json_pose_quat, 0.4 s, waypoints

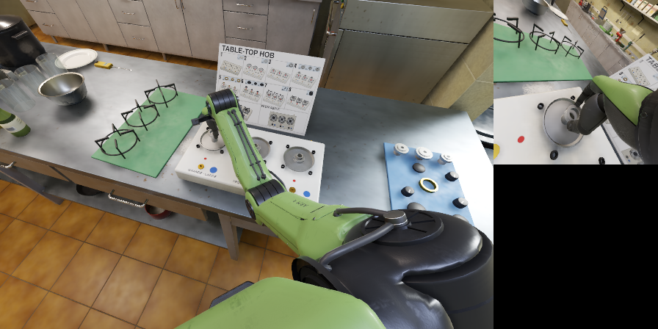R 664 -160 111, 0 0 -100, 100 -2 0, 18, tips 14 24 124, 15 70 125, 6 45 63, -10 44 56. Base. Head -26 54. Camera 116 -32 672, 52 -25 -81, -44 -90 0
{"arm": {"position": [0.664, -0.160, 0.111], "rotation": [0.002, -0.713, -0.701, 0.001], "gripper": 0.018, "thumb": [0.014, 0.024, 0.124], "index": [0.015, 0.070, 0.125], "middle": [0.006, 0.045, 0.063], "ring": [-0.010, 0.044, 0.056]}, "base": [0.000, 0.000, 0.000], "head": [-0.451, 0.951]}

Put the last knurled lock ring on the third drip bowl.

{"arm": {"position": [0.664, -0.160, 0.107], "gripper": 0.003, "thumb": [0.016, 0.050, 0.116], "index": [0.019, 0.045, 0.117], "middle": [0.006, 0.045, 0.062]}, "head": [-0.450, 0.951]}
